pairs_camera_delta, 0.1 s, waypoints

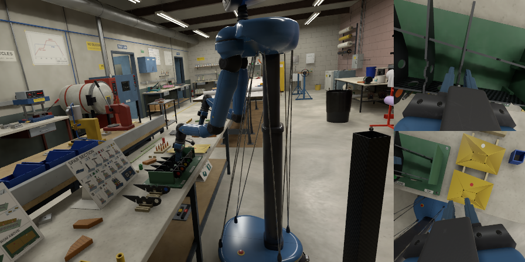R 28 -42 1881, -25 95 18, -17 -23 96, 26. L -128 195 1633, -11 95 30, 27 -26 93, 26. Base. Camera 1434, -9 -96 -25

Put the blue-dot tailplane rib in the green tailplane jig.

R: position x=+0 y=+0 z=-1 rotation rx=+0.2 ry=+0.5 rz=-0.2 | L: position x=+0 y=-5 z=-1 rotation rx=-0.3 ry=+0.4 rz=-0.2 | base forward=+0 left=+0 turn_left=+0.0
